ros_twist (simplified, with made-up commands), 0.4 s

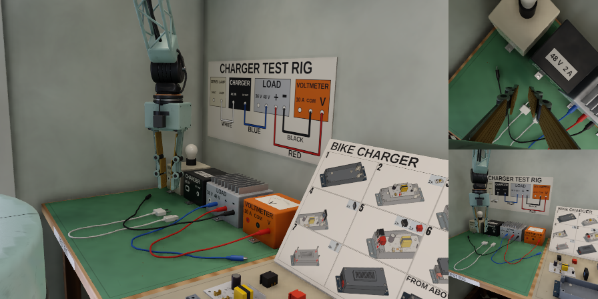R 735 -602 79, -2 1 -100, -81 -58 1, 30. Camera -359 -100 398, 83 -53 -18, -54 -84 2

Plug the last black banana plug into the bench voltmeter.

twist: {linear: {x: 0.191, y: 0.039, z: -0.011}, angular: {x: 0.00, y: 0.00, z: 0.43}}
gripper: {position: 0.030}
